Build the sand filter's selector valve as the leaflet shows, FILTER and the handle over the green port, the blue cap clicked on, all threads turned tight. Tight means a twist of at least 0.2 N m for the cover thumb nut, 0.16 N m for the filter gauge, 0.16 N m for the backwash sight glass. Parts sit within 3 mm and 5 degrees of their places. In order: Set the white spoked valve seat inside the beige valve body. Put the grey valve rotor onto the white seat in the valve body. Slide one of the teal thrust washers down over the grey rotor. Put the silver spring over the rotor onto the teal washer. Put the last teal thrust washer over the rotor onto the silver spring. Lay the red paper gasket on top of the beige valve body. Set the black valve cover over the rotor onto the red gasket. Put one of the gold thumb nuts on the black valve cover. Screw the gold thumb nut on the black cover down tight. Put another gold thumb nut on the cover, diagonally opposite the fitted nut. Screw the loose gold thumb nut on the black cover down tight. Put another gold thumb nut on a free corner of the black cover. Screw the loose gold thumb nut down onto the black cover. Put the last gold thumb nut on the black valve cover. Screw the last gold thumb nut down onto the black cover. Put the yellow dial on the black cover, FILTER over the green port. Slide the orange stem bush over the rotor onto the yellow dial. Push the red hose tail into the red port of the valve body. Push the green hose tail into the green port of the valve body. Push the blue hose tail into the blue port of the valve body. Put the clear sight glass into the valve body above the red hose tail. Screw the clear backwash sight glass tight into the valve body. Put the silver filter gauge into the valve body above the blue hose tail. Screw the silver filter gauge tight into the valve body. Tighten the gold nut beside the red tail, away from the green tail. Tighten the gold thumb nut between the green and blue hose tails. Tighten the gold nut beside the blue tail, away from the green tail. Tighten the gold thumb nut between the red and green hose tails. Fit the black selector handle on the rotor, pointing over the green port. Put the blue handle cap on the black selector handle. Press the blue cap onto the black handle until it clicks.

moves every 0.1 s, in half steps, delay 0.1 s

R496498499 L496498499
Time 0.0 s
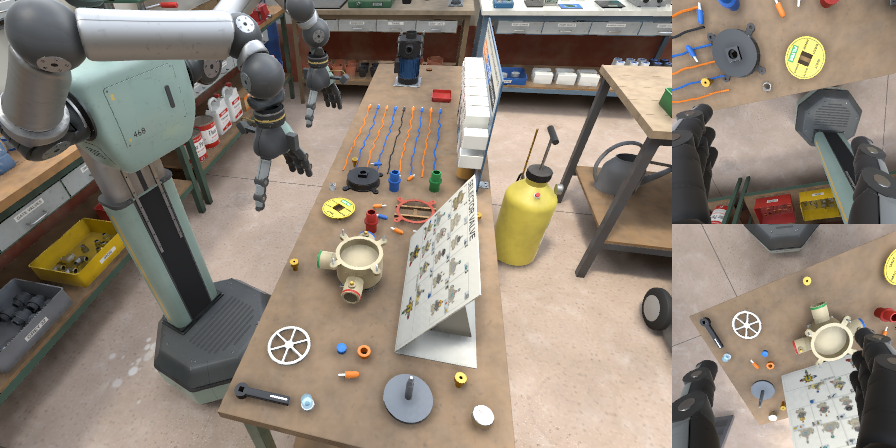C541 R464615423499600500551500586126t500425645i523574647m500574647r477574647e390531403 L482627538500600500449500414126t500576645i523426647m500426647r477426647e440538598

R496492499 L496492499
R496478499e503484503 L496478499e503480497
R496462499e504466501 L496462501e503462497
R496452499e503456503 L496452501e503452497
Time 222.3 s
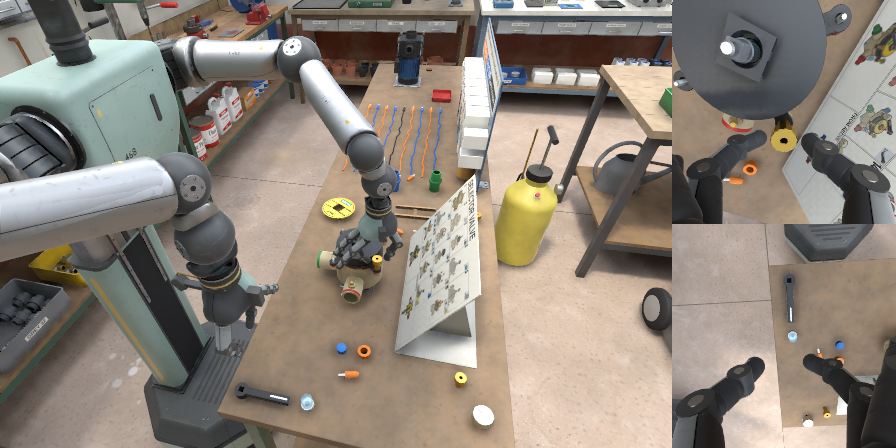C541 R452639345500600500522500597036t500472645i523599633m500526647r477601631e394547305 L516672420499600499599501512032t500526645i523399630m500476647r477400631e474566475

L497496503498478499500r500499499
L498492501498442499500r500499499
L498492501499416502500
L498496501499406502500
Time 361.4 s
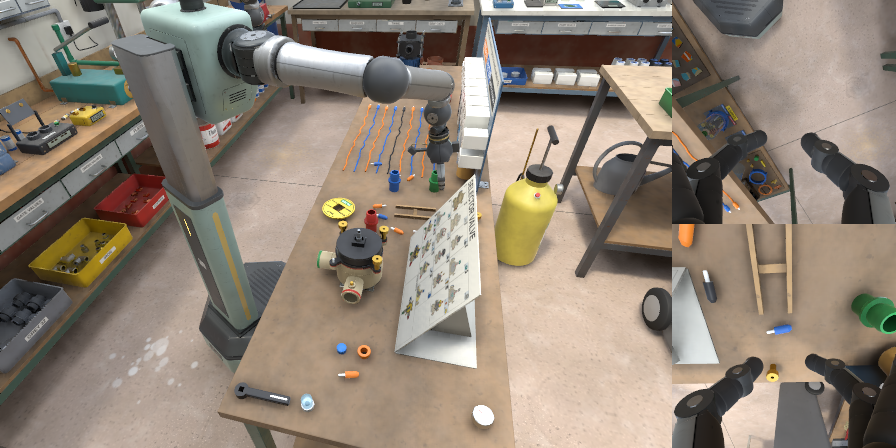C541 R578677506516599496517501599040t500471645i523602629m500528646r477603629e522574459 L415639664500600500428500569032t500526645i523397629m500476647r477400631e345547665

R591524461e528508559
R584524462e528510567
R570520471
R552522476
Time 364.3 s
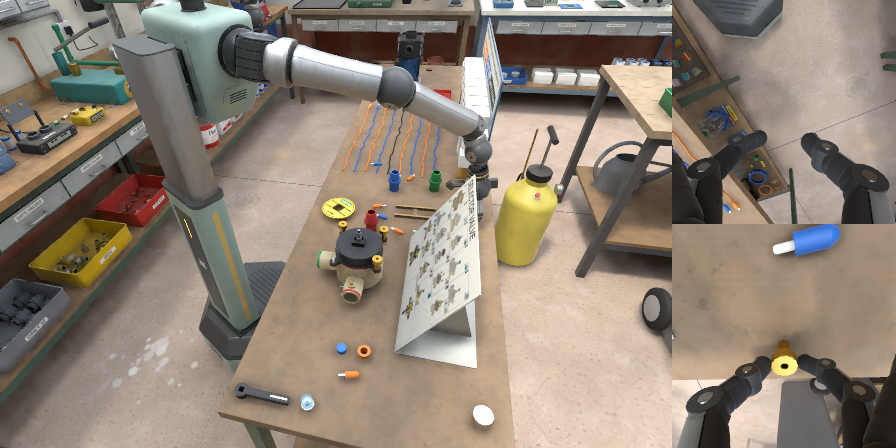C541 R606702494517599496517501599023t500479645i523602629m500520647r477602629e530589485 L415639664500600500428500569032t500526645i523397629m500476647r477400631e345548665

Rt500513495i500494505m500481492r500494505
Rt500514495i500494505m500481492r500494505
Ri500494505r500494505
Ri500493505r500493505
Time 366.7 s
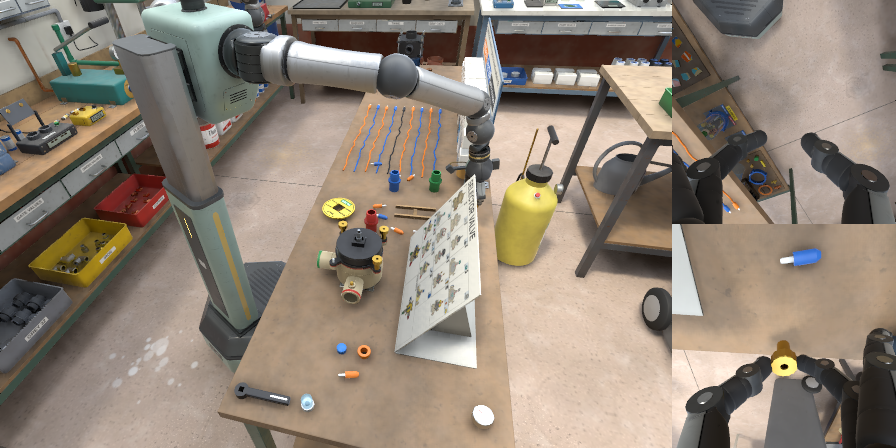C541 R602685497515599497504502600020t500480645i523584643m500518646r477579644e529579476 L416639664500600500428500569032t500526645i523397629m500476647r477400631e345548665

R425458549491426510500
R423458548491424510500
R423458548493424511500
R425460549495424511500
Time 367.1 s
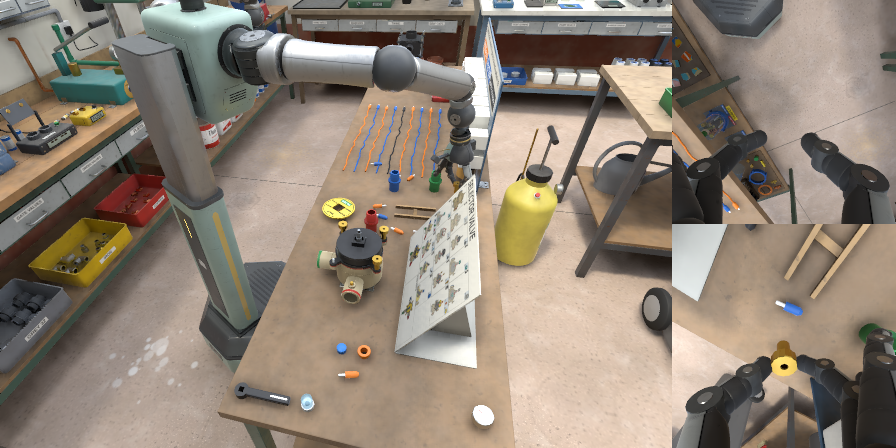C541 R587677507510599497451507587020t500480645i523584643m500518646r477579644e527572469 L415639664500600500428500569032t500526645i523397629m500476647r477400631e345548665

R425460549495424511500
R425458549497424510500
R425458549499424510500
R423458550499422510500
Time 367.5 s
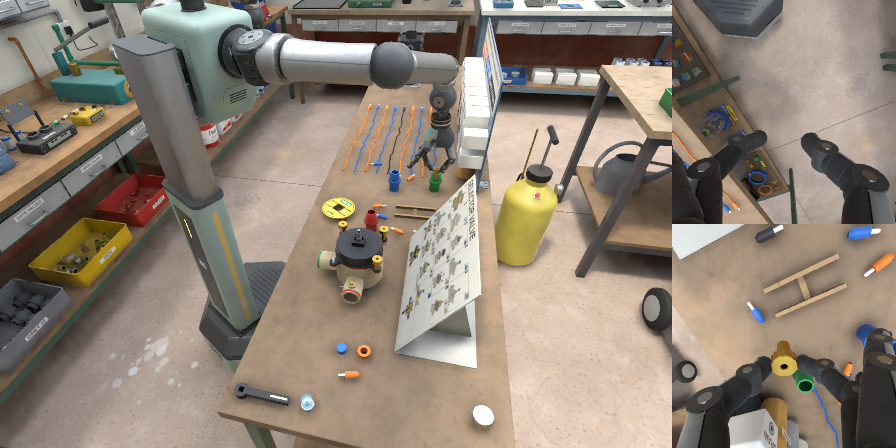C541 R571668517503600499411503546020t500480645i523584643m500518646r477579644e525569466 L416639664500600500428500569032t500526645i523397629m500476647r477400631e345547665

R423458550500424508500
R423458550502424509500e505480514
R426460547504424509500e506478518
R426460547504422509500
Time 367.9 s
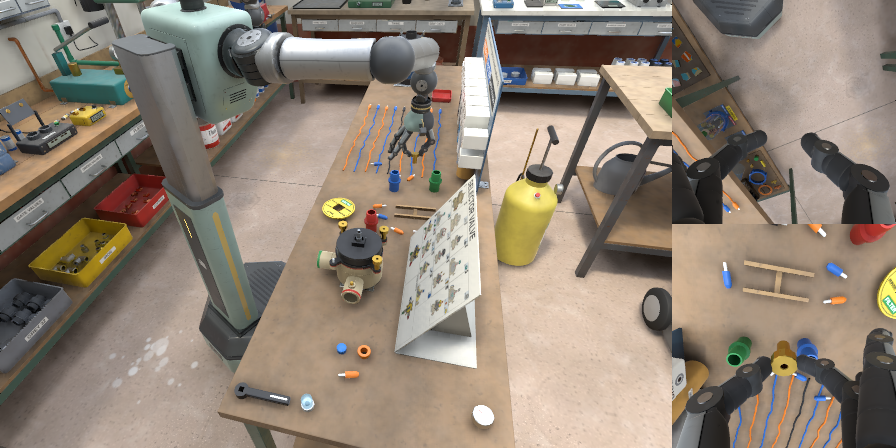C541 R555660528497600499401497490020t500480645i523584643m500518646r477579644e525566466 L416639664500600500428500569032t500526645i523397629m500476647r477400631e345547665

R423460548506422510500
R425458549508424510500
R425458549508424508500
R426462545508426508500
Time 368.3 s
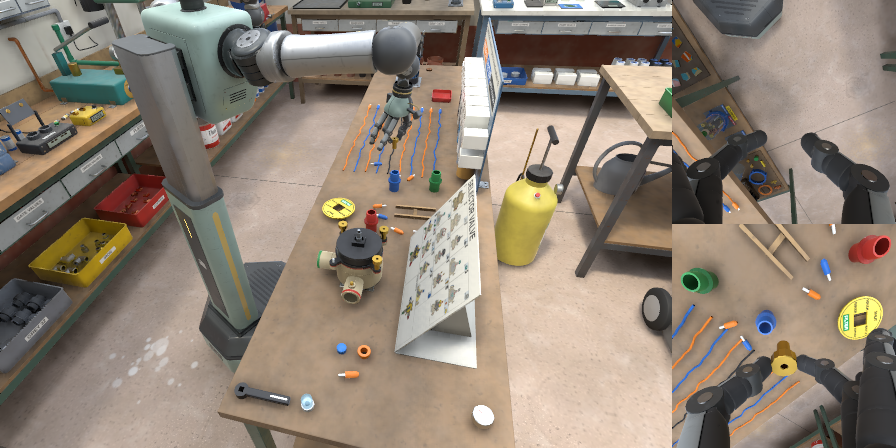C541 R539651539490599500423492437020t500480645i523584643m500518646r477579644e527562470 L415639664500600500428500569032t500526645i523397629m500476647r477400631e345547665

R431464542510432509500e507472531
R443468537511442507500e504470532
R453474529507454504500e504474524
R463482522507464504500
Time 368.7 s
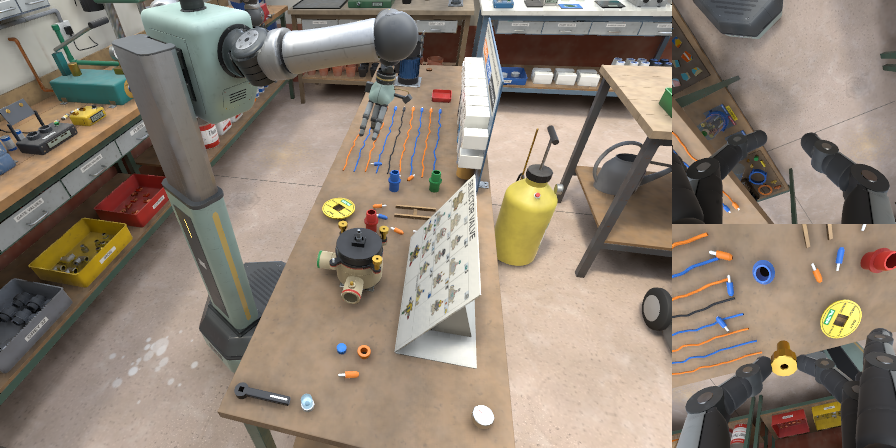C541 R525644548485599501461495408020t500480645i523584643m500518646r477579644e528557476 L415639664500600500428500569032t500526645i523397629m500476647r477400631e345547665

R473484516505472503500
R486490507503486503500
R493496502
hold
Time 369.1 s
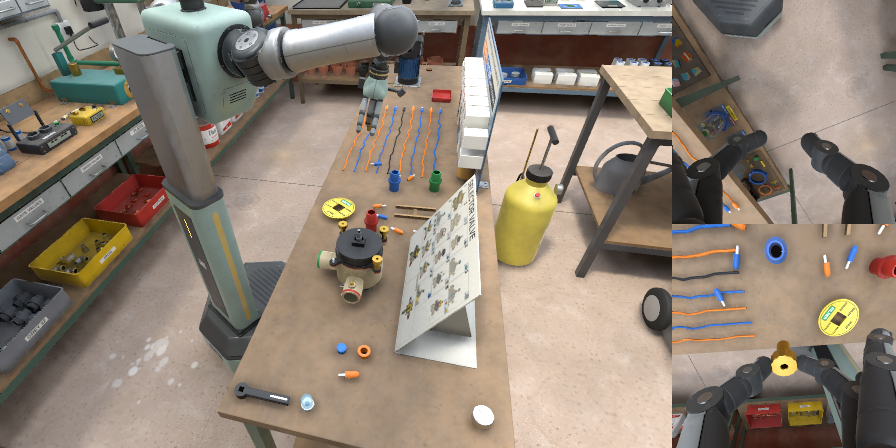C541 R521642551482598501477497403020t500480645i523584643m500518646r477579644e528555478 L415639664500600500428500569032t500526645i523397629m500476647r477400631e345548665

hold
R499498498 B499500499
B492496490
B480490473
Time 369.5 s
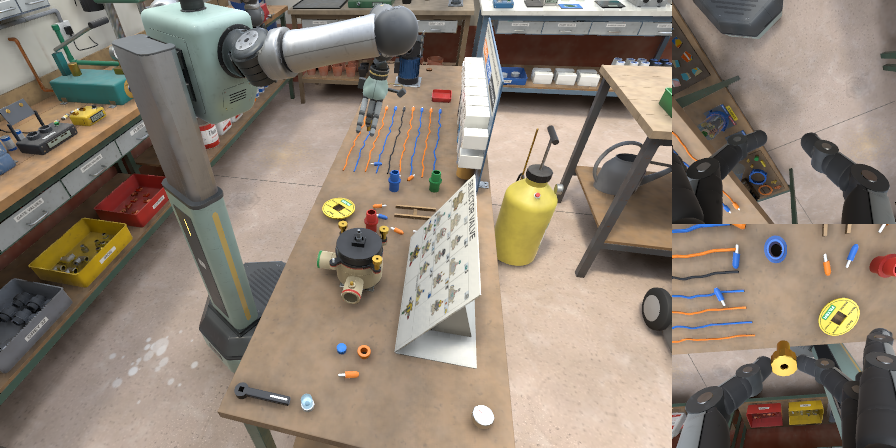C541 R520642551482598501477497403020t500480645i523584643m500518646r477579644e528555478 L416639664500600500428500569032t500526645i523397629m500476647r477400631e345548665

B467484456
B458481444
B455480440
B457480443
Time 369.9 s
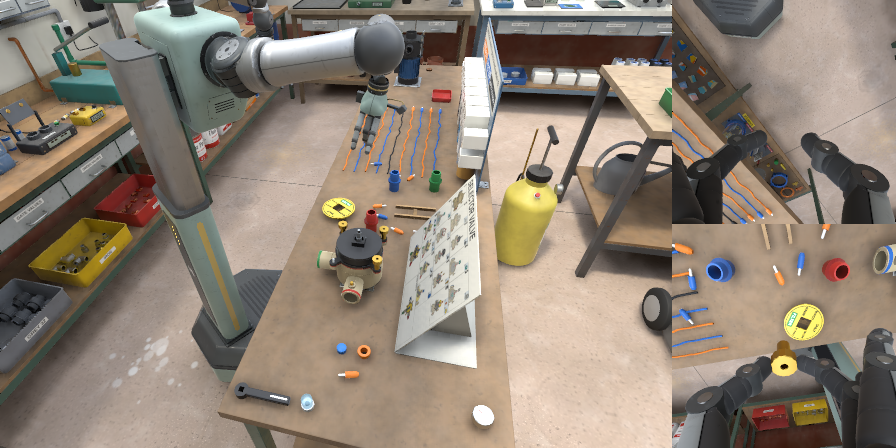C541 R517642517483598504463497407020t500480645i523584643m500518646r477579644e516555449 L428639643500600500438500579032t500526645i523397629m500476647r477400631e356547657

B465484453
B478490469
B490496485
B492494487
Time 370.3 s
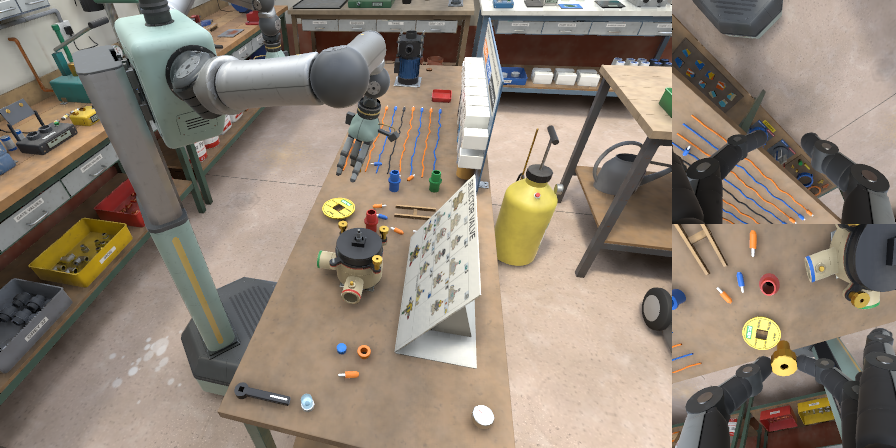C541 R509642487483598507452498412020t500481645i523584643m500518646r477579644e498555417 L437639623500600501448499586032t500526645i523397629m500476647r477400631e369548644

B484486473
B472477455
R492496473502500499500 B463471443
B459468439
